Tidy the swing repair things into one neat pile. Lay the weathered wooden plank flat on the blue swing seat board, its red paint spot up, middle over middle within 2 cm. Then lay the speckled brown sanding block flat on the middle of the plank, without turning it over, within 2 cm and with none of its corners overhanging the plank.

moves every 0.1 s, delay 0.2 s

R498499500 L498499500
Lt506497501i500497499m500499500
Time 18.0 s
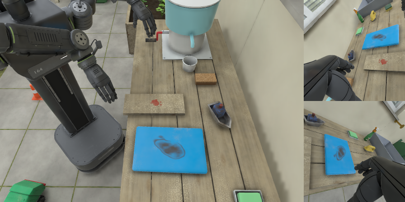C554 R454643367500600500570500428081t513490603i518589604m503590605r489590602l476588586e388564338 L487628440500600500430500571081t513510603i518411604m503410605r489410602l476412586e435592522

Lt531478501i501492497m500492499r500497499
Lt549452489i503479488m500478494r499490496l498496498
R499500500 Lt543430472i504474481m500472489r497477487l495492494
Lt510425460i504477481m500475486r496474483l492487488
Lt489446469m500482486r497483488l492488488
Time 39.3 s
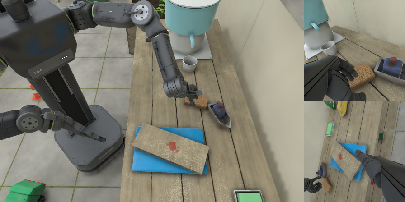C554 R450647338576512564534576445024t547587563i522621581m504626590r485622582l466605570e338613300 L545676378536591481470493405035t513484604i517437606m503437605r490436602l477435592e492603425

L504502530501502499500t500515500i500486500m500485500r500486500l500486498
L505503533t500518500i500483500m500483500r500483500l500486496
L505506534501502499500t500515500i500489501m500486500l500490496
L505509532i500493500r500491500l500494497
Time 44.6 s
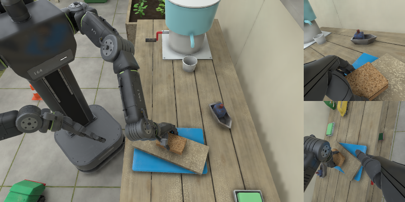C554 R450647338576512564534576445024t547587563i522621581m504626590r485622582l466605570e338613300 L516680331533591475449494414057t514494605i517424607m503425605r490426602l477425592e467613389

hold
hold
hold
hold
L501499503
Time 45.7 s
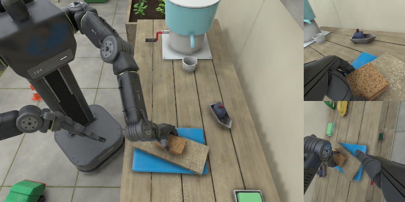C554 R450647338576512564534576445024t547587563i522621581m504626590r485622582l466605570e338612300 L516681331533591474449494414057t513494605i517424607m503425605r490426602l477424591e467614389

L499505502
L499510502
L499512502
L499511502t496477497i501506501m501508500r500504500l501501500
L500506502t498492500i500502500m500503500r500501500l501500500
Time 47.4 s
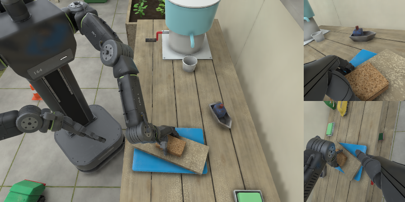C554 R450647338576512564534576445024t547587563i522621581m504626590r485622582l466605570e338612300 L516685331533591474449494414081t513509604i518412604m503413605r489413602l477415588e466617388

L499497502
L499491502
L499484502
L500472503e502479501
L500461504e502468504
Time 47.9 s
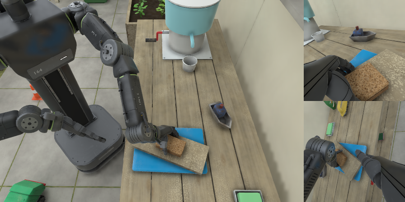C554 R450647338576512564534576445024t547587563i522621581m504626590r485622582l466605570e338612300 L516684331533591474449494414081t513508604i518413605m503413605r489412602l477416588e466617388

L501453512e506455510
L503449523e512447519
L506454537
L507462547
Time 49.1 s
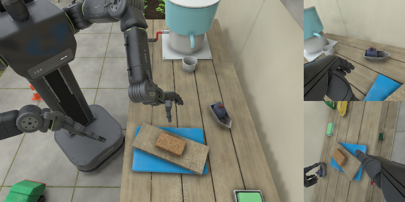C554 R450647338576512564534576445024t547587563i522621581m504626590r485622582l466605570e339612300 L520658352533591474449494414081t513508604i518413605m503413605r489412602l477415587e477584408

hold
hold
hold
hold
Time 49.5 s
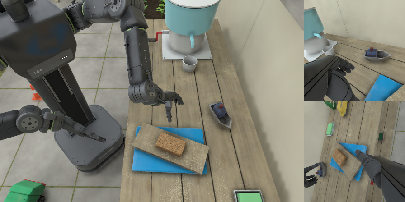C554 R450647338576512564534576445024t547587563i522621581m504626590r485622582l466605570e339612300 L520658352533591475449495414081t513508604i518413605m503413605r489412602l477415587e477584408

hold
hold
hold
hold
hold
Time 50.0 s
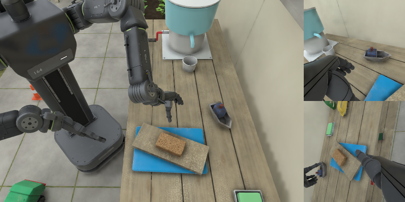C554 R450647338576512564534576445024t547587563i522621581m504626590r485622582l466605570e339612300 L520658352533591475449495414081t513508604i518413605m503413605r489412602l477415587e477584408

done
